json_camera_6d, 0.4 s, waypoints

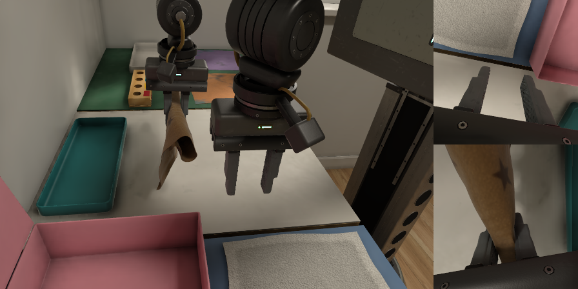R -83 -50 614, -10 82 56, -99 0 -17, 18. L 44 54 418, -6 82 57, -99 3 -14, 40. Base. Camera 441, 6 -82 -57
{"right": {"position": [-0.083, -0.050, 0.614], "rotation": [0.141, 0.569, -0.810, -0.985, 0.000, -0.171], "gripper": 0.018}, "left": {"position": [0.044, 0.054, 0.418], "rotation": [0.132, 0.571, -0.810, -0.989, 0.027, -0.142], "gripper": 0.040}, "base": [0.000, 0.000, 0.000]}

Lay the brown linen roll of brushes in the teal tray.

{"right": {"position": [-0.218, -0.069, 0.634], "rotation": [0.150, 0.567, -0.810, -0.976, -0.045, -0.212], "gripper": 0.000}, "left": {"position": [0.044, 0.054, 0.418], "rotation": [0.132, 0.571, -0.810, -0.989, 0.028, -0.142], "gripper": 0.040}, "base": [0.000, 0.000, 0.000]}
